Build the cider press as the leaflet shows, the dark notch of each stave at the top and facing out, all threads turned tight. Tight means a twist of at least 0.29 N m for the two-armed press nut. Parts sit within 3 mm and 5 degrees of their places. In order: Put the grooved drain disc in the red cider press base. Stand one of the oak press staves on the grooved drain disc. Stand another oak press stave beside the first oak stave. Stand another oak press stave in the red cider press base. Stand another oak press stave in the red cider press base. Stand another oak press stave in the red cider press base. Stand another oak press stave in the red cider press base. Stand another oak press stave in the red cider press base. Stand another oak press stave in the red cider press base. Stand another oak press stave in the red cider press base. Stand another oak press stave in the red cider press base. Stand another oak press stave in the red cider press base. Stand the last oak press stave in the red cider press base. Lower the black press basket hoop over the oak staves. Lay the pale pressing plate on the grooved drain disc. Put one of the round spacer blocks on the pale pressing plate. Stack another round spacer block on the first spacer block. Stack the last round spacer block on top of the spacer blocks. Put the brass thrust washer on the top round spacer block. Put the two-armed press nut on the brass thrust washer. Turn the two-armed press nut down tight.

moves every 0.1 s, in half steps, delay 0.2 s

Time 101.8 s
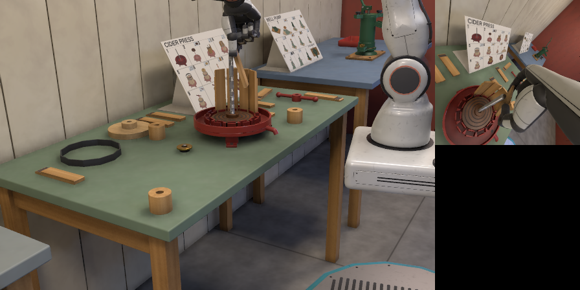C520 R512570648505600502522496597017t524539655i524593656m509563592r486560582l469558574e599485576

R502516501t500502499m500499502l501499501
R500510500r500499501
Rl501500501
Rm500500501
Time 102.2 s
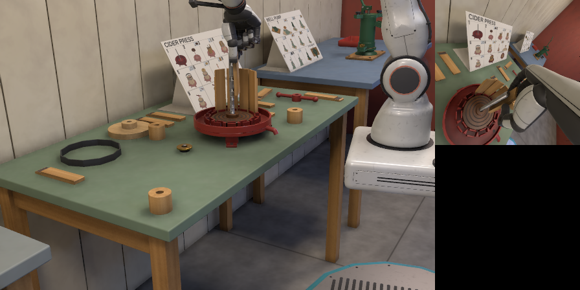C520 R512575648505600502522496597018t524539655i524593657m509563595r486560584l469558576e599485576

Rr500500501
hold
R511502497t500504499i501496498r499500500
R529506494501500502500t500506498i501494497m500501497r499501497l500500498
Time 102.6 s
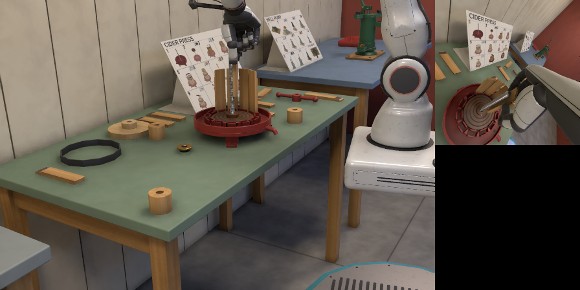C520 R511575648505600502522496597017t524539654i524593657m509562596r486559585l470557577e598485576

R546510492503500505500m500500496r499501496l500501497
R560512488504498507500t501506498i501494498m500500496l500501497
R563514489504494507500m500501496r500501497l500501497
R564514496503490505500r500502497
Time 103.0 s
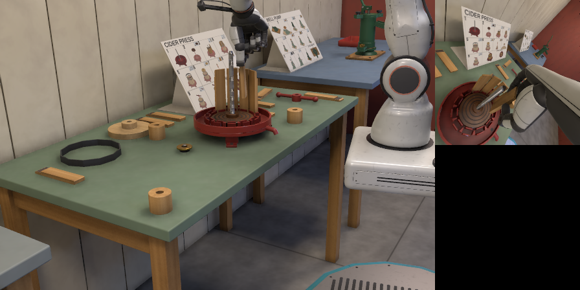C520 R518577646503600504522496597017t524539654i524592656m509563593r485559583l469558575e604484574

R555518503501486504500
R545524509500484506500
R531528509502486509500
R513530506501490511500
